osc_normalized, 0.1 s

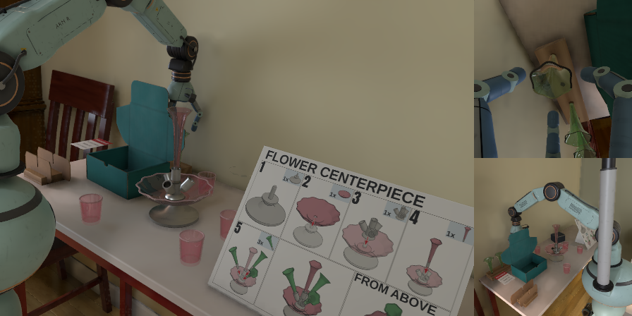R 624 106 952, 4 3 -100, -61 79 0, 79, tips 0 -47 147, 41 24 147, -41 24 146. Base. Camera -356 -841 1306, 77 55 -31, 61 -79 9

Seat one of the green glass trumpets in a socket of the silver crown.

[0.004, -0.003, -0.064, -0.007, 0.001, 0.000, 0.19, 0.000, 0.016, 0.000, -0.014, -0.007, 0.000, 0.011, -0.007, 0.000, 0.000, 0.000, 0.000]
